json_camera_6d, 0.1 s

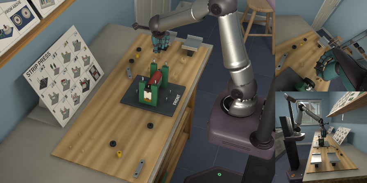R 92 -209 1826, 0 74 67, 19 -66 73, 22, tips 16 30 124, 21 67 125, 4 67 126, -13 63 121, -27 64 109. Base. Camera 1237, 0 -75 -66
{"arm": {"position": [0.092, -0.209, 1.826], "rotation": [-0.982, -0.127, 0.141, 0.190, -0.659, 0.728], "gripper": 0.022, "thumb": [0.016, 0.030, 0.124], "index": [0.021, 0.067, 0.125], "middle": [0.004, 0.067, 0.126], "ring": [-0.013, 0.063, 0.121], "little": [-0.027, 0.064, 0.109]}, "base": [0.000, 0.000, 0.000]}

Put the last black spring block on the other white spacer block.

{"arm": {"position": [0.098, -0.183, 1.772], "rotation": [-0.949, -0.202, 0.243, 0.316, -0.636, 0.704], "gripper": 0.007, "thumb": [0.016, 0.040, 0.122], "index": [0.021, 0.060, 0.123], "middle": [0.004, 0.062, 0.124], "ring": [-0.013, 0.063, 0.121], "little": [-0.027, 0.064, 0.109]}, "base": [0.000, 0.000, 0.000]}
